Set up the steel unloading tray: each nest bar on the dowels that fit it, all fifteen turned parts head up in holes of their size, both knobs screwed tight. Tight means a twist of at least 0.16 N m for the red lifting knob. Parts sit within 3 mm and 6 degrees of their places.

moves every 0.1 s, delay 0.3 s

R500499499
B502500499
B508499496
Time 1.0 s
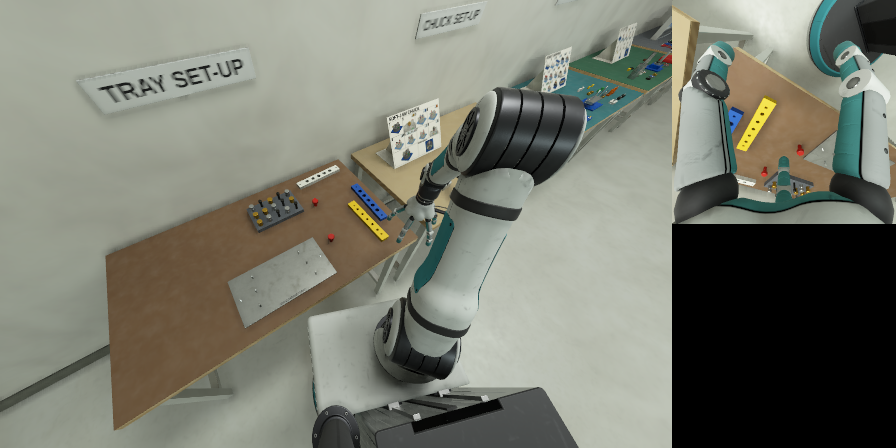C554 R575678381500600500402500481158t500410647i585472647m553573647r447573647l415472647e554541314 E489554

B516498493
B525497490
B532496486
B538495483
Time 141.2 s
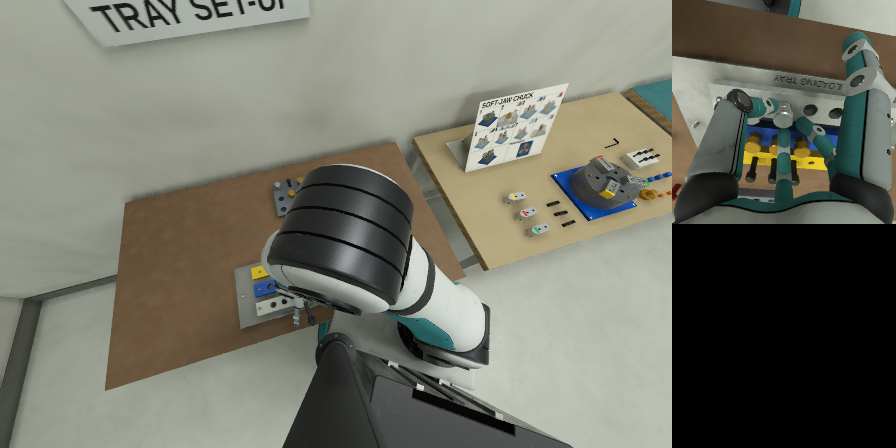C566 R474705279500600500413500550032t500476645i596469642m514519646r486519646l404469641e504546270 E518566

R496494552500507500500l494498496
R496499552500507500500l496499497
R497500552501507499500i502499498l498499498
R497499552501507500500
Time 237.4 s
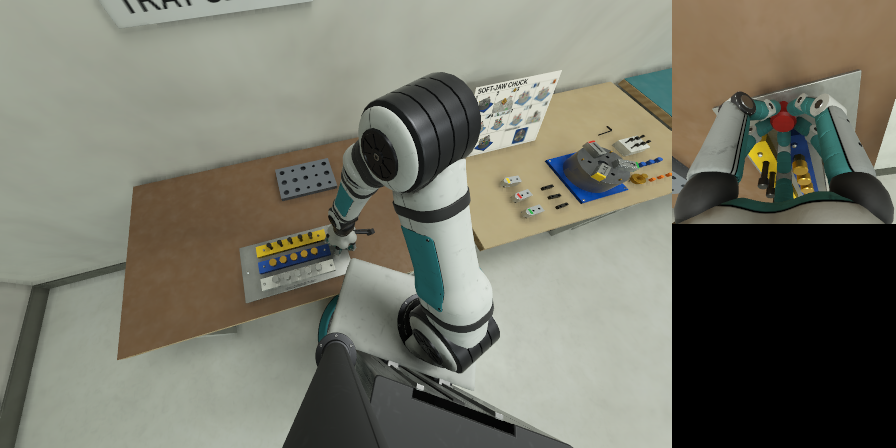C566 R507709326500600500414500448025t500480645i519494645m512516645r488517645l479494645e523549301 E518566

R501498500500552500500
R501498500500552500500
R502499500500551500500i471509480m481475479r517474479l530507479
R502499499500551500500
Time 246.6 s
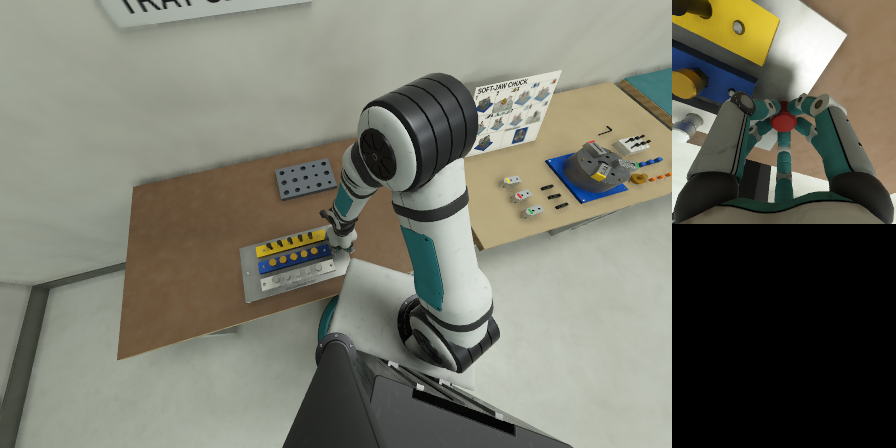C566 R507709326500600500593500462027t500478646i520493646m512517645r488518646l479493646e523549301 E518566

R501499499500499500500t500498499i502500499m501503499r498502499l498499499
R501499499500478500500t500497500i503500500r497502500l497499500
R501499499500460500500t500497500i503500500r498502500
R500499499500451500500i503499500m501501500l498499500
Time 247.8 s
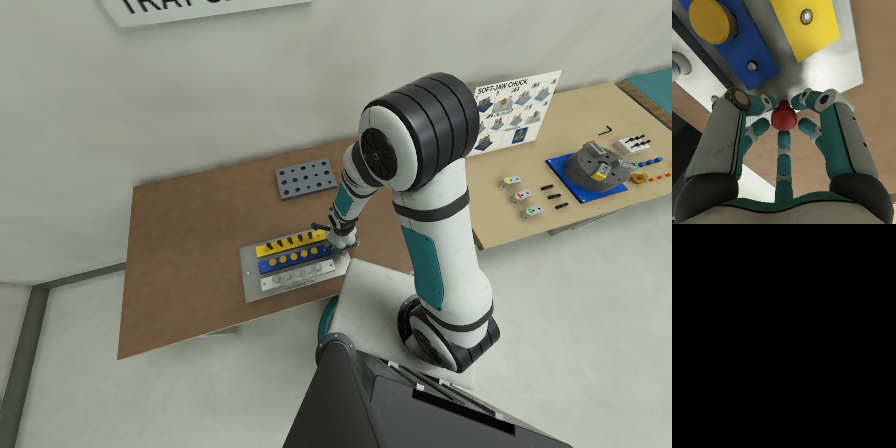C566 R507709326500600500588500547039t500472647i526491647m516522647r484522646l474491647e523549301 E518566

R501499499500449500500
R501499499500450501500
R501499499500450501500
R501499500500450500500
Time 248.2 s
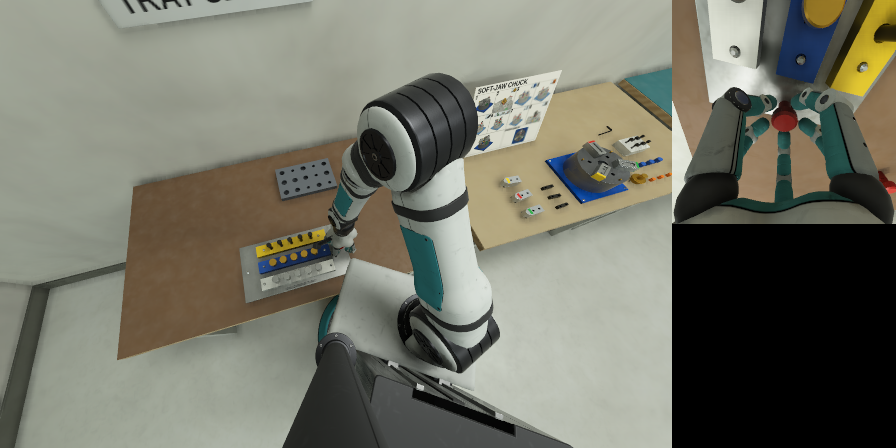C566 R507709326500600500532500595039t500472647i526491647m516522647r484522646l473491647e523549301 E518566

R500499500501450500500
R500499499501450500500
R501499499500449500500
R501499499500449500500
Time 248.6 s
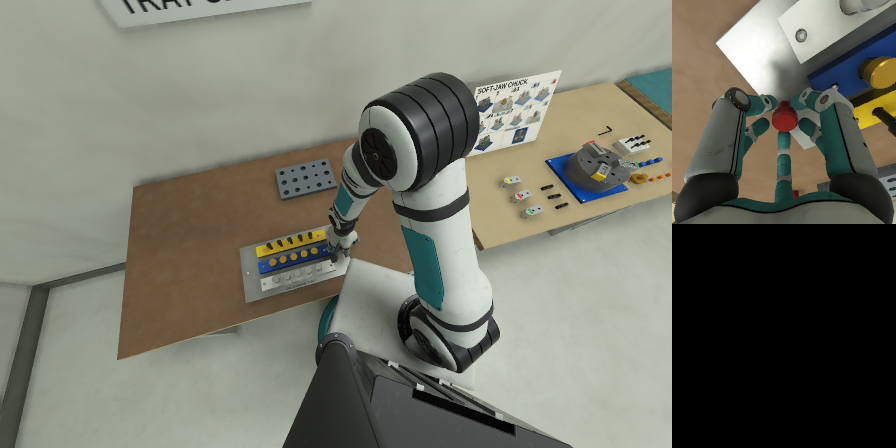C566 R507709326500600500458500591039t500472647i526491647m516522647r484522646l473491647e523549301 E518566

R501500499500451500500t500502500i499501500m499499500l502501499
R501500499500460500500t500505500i495502500m497496500r502497500l506502499
R501499499500472500500t500505500l505502500
R501499499500485500500t500505500i495502500m497496500r502496500l504501500
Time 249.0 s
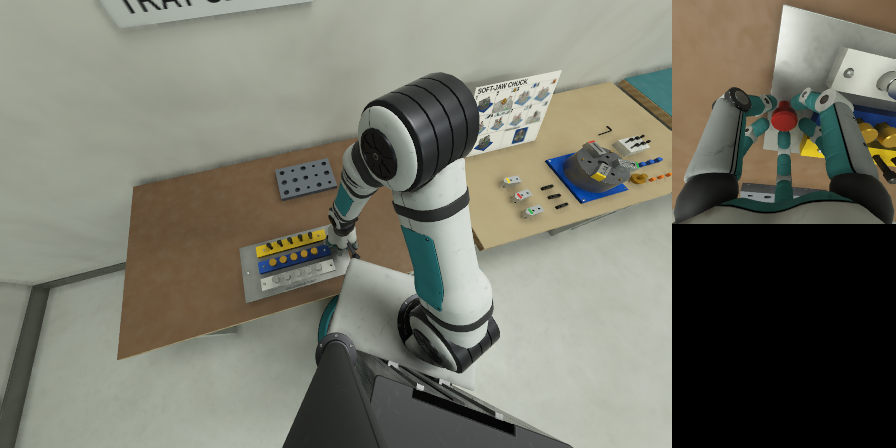C566 R507709326500600500407500537039t500472647i526491647m516522647r484522646l473491647e523549301 E518566

Ri496501500m497497500r503496500l504501500
Rm500499500l501500500
Rt500507496i490503494m494491494r506492495l511504494
R500499499500501500500t500514492i481506488m488483488r512484489l520507488
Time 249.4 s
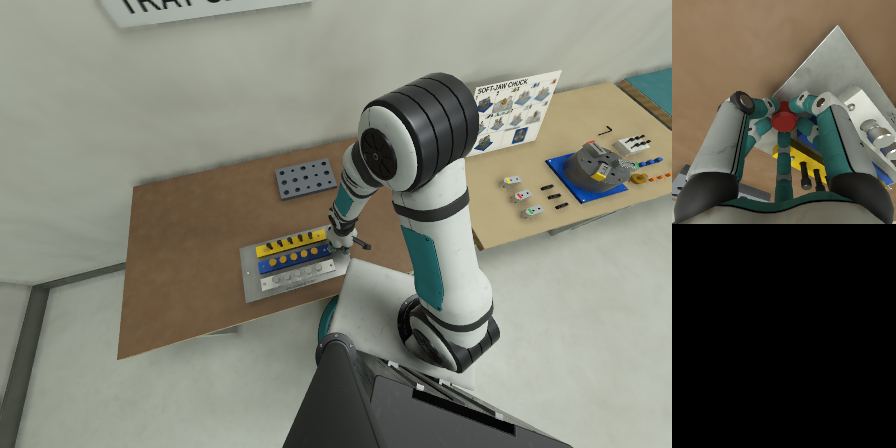C566 R507709326500600500400500493031t500478647i522493647m514519647r486520646l478493647e523549301 E518566

R500499499500510500500t500514492i481506488m487483488r512484488l520507488
R501499499500522500500t500514492i481507488m487483488l520507488
R501498499500534500500t500516491i479508487m486482487r513482487l522507487
R501498499500543500500i478508486m485481486r514481486l523507486
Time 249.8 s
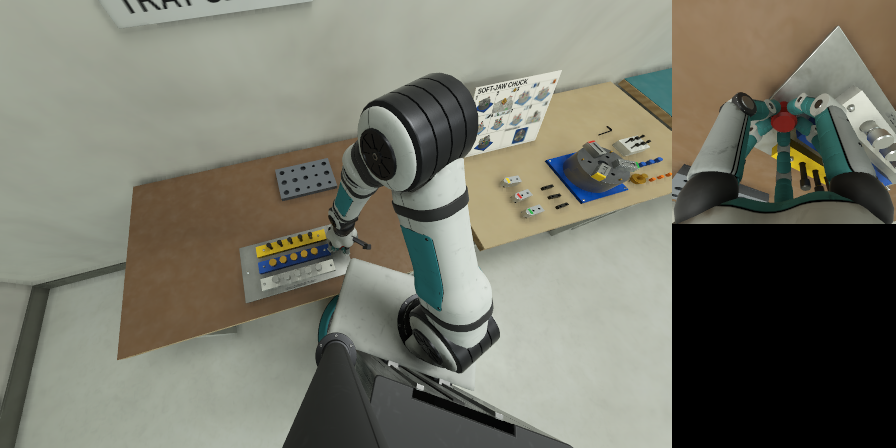C566 R507709326500600500400500495026t500480646i519493646m513517646r487518646l480493646e523549301 E518566

R500498499500547500500t500517490i477508485m484480485l524507485
R500498499500548500500
R501498500500548500500
R501498500500548500500
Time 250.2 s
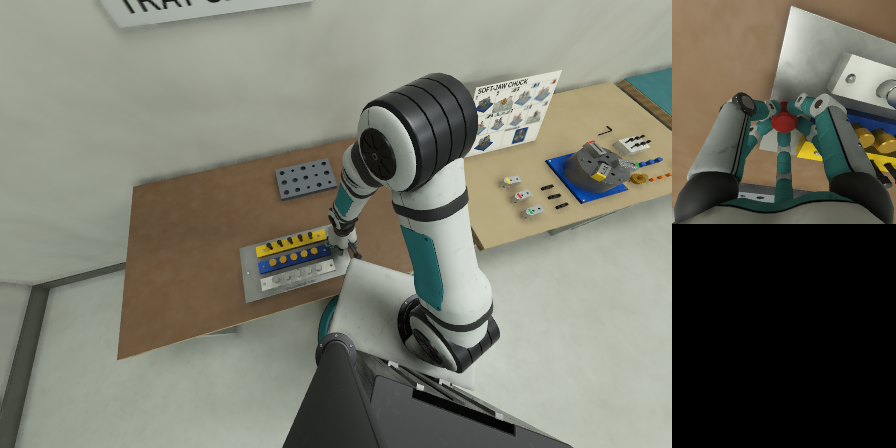C566 R507709326500600500416500555026t500480646i519494646m513517646r487518646l480494646e523549301 E518566

R501498500500548500500
R501498500501548500500
R501498500500548500500
R501498500500548500500
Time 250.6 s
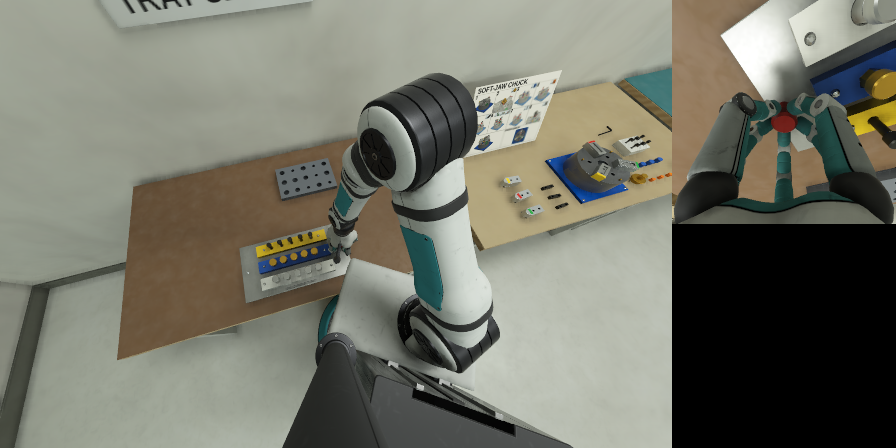C566 R507709326500600499465500594026t500480646i519493646m513517646r487518646l481494646e523549301 E518566

R501498500500548500500
R502498499500547500500
R502498499500542500500
R502498499500535500500
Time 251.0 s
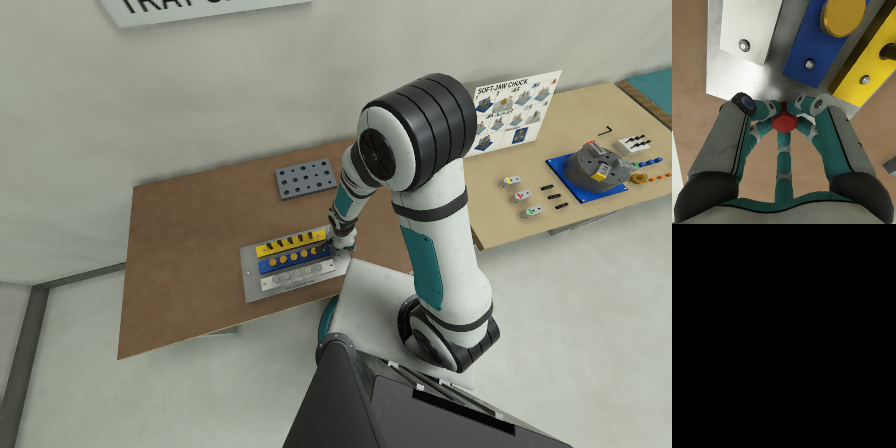C566 R507709326500600500544500590026t500480646i519493646m513517646r487518646l481494646e523549301 E518566

R502498500500532500500i478510485m482482485r512480486
R502498500500532500500
R501498500500532500500i478512485m480484485r510479486l523504486
R502498500500532500500
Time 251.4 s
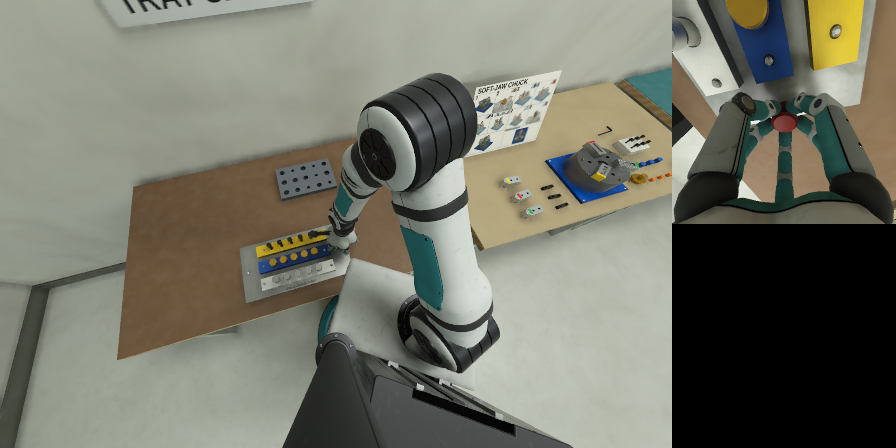C566 R507710326500600500585500553026t500480646i519491646m515515646r489518645l481495646e523549301 E518566

R502498500500532500500i479515485m478485485r508478486l524500486
R502498499500531500500i481518486m477487486r506476487l526497486
R502498499500521500500i483521487m475489486r503475487l527492486
Rt500516491i485523487m474491487r500473487l527488486
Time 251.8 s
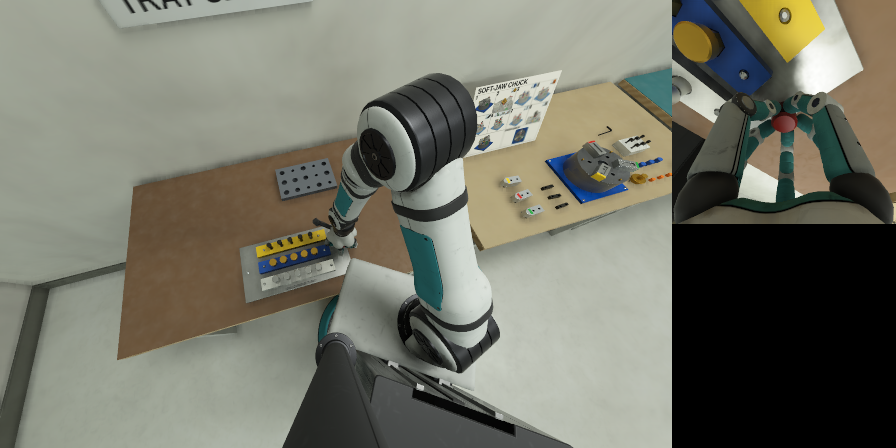C566 R507710326499600500599500515026t500480646i517488645m517513645r492520645l479499645e523549301 E518566

Ri487524488m474494488r499473487l528485486
Ri488525488m473495488r497472487l528483486
R502498498500504499500t501516491i489524488m473496488r496472487l528484486
R502498498500514499500
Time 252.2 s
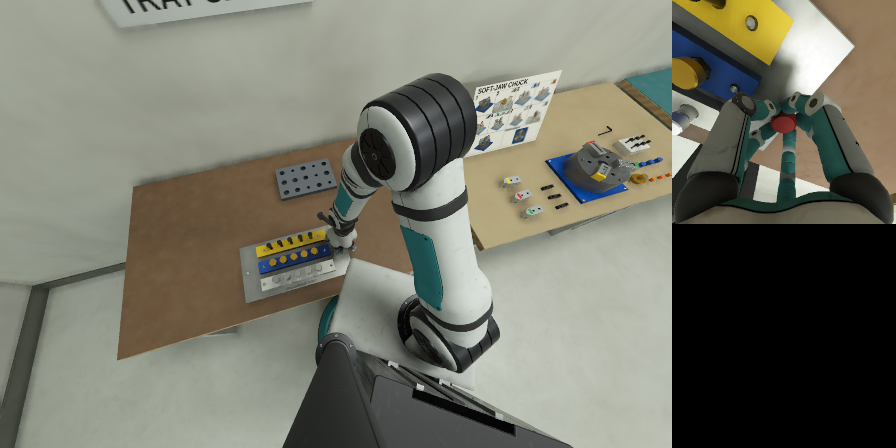C566 R507710326499600500600501492025t500480646i515488645m517511645r494521645l478502645e523549301 E518566

R503498497500525500500t501515492i489521489l528497484
R503498494499531500500t501513493i492508495m479494489l512521491
R501498493499533500500t501514492i494499498m485490490r499471486l514523489
R500499492499533499500t501514492i495496499m486490490l513522489
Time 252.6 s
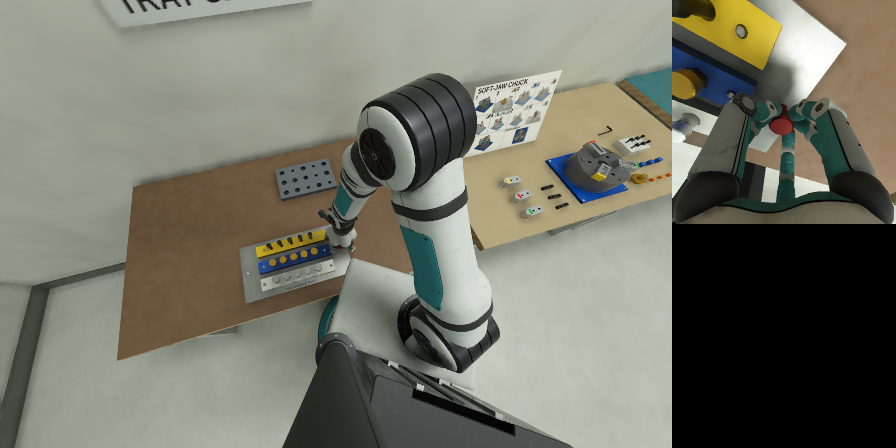C566 R506709327500600501598500480024t500481645i515503642m511514645r491522646l489481643e523549301 E518566

R501499492499531499500t500512493i486495493m491484489r505478489l513519490
R500499493499520500500i486496493m490485490r503479490
R500499494499509500500t500511494l514516491
Ri486500492m486489490r497480492
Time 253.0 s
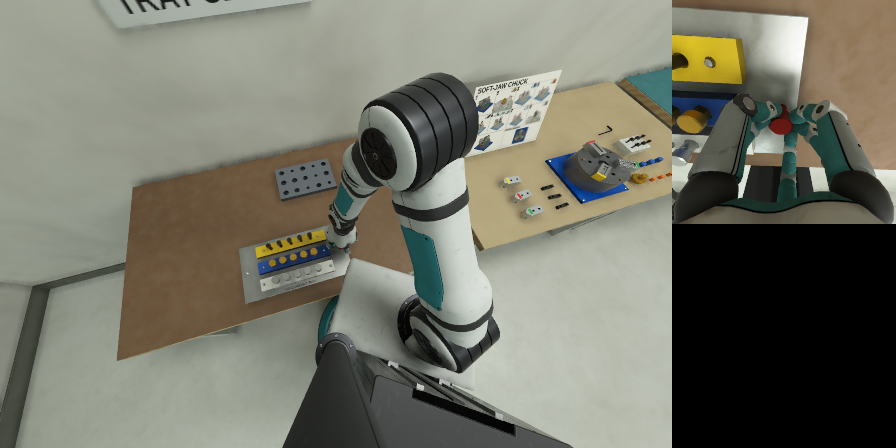C566 R506709326500600501575501434023t500482645i516502643m512514645r497523644l485484644e523549301 E518566

Rl514514491
Rt500509495i489501494m489491492r499484494l513509492
R500499494t500503498i495500498m495497497r500494498l505504497
R500498494t500499500i500500501m500501500r499500500l500501500
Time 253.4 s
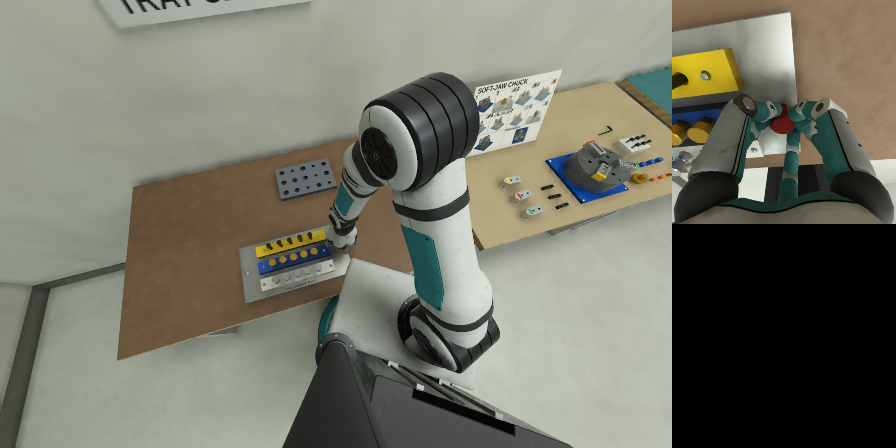C566 R506709326499600501570501429024t500482645i516500643m514513645r499523644l484485645e523549301 E518566

Rr499500500l499500500
Ri499500499m499500499r498501500l499501500
R501499496t500500499i499500498m499500499l498501500
Rt500499499i500500498m500502499r497502500l497500500
Rt500494500i504497500m502506500r492504501l491501501
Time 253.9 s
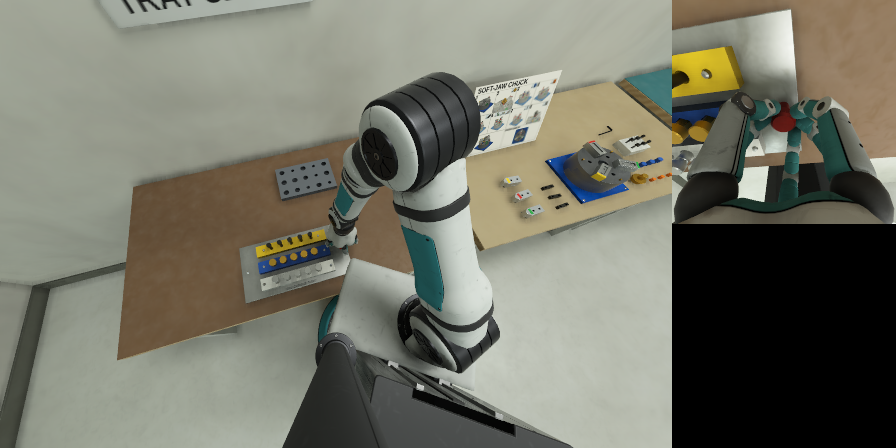C566 R507709326500600500570500428029t500479646i520499645m516515646r500525644l484484645e523549301 E518566

Rt500492500i507494501m501509501r489501502l490504501
Rt500492500i508493501r489499502l493505501
R501496499t500498501i504495502m500503501r493497502l497505501
R501484501500499500500i501498502r496498501
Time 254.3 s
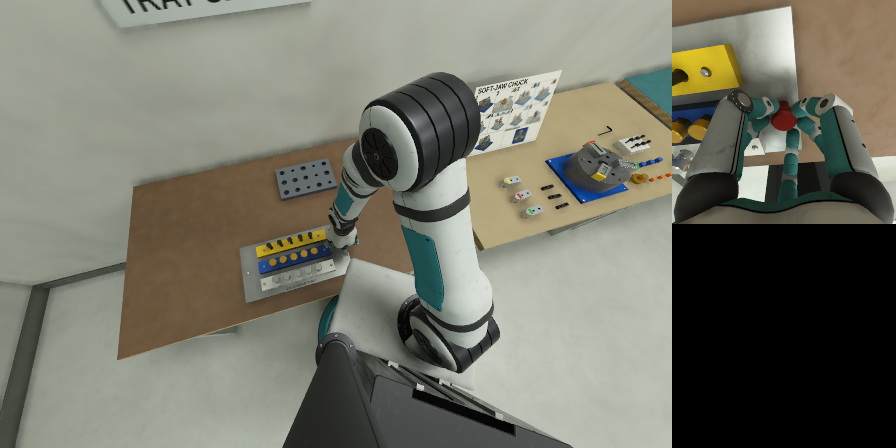C566 R507709326500600500570500428035t500475646i523497644m517518645r494527644l478485645e523549301 E518566

R501474506500496500500r498498501
R501477518500490500500i499500500m499500500l500501500
R501487529500485500500r499499500
R502495536500483500500
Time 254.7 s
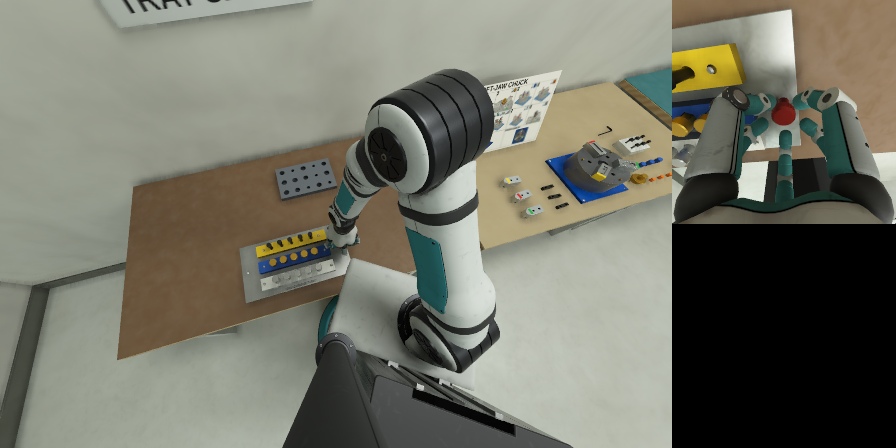C566 R507704326500600500571500429041t500471647i528491647m517523646r485524646l473490646e525547299 E518566

R502498537500482500500
R503499537500482500500
R504499536501482500500
R504499536501482500500
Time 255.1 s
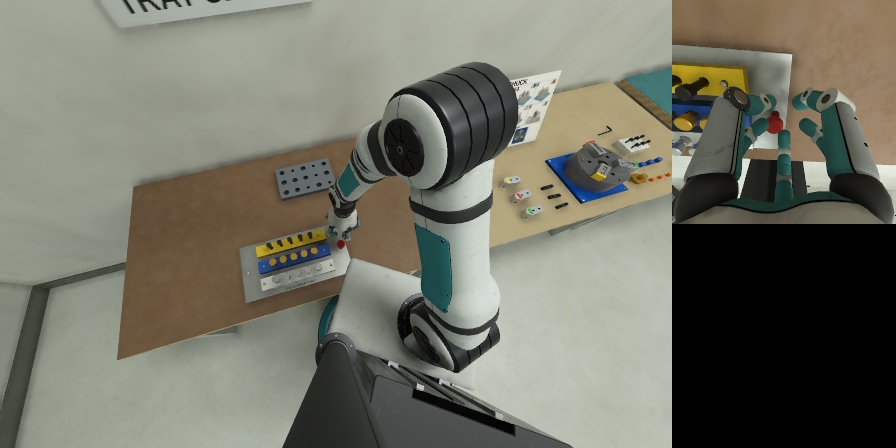C566 R507700341500600499587500450041t500472647i527492646m517523646r484523647l473491646e529546301 E518566

R504499536501482500500
R505499536500482500500
R506499536500482500500
R506499536501482500500
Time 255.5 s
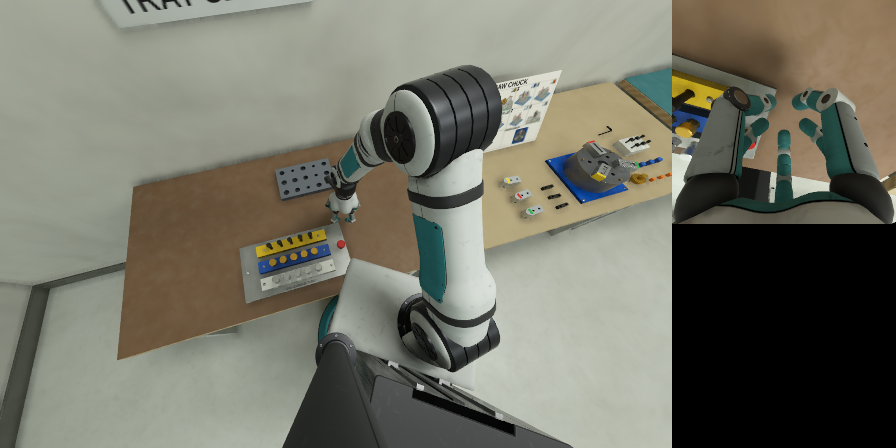C566 R509700358500600500597500475041t500472647i527492646m517523646r484523647l473491646e531551308 E518566

R506499535501482500500
R508499535501482500500
R509499535501482500500
R510499535500483500500
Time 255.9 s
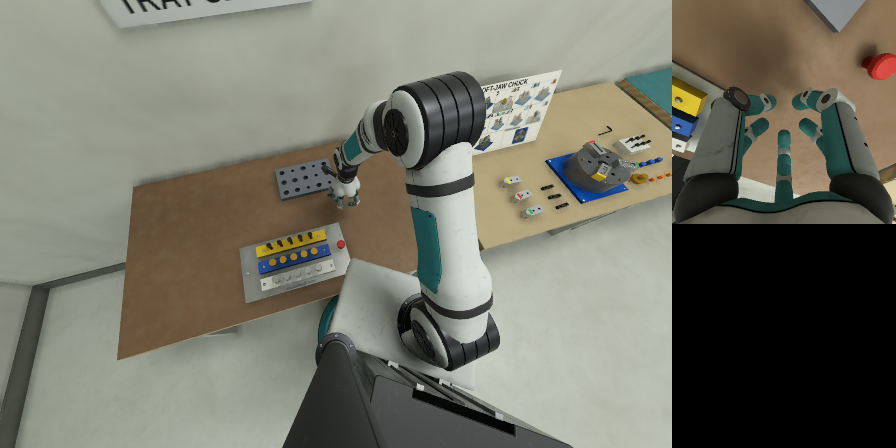C566 R511700374500600500600500503041t500472647i527492646m517523646r484523647l473491646e533557315 E518566

R510499535500483500500
R512498535501482500500
R513500533501482500500
R512505527501485500500
